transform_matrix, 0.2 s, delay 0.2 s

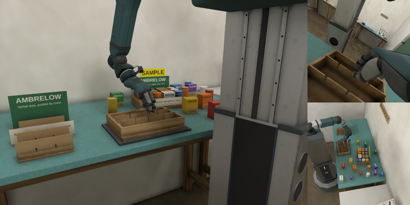R 72 -343 84, -22 18 -96, 15 98 15, 11, tips 15 35 124, 21 61 125, 5 60 125. Base. Camera 582 303 322, -62 -75 -25, -77 64 0
matrix: -0.964 0.152 -0.217 0.072 0.113 0.976 0.184 -0.343 0.240 0.153 -0.959 0.084; gripper: 0.011; thumb: 0.015 0.035 0.124; index: 0.021 0.061 0.125; middle: 0.005 0.060 0.125
base: 0.000 0.000 0.000

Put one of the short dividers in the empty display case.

matrix: -0.736 0.449 -0.506 0.111 0.524 0.852 -0.007 -0.343 0.428 -0.270 -0.862 0.091; gripper: 0.013; thumb: 0.015 0.033 0.124; index: 0.021 0.060 0.125
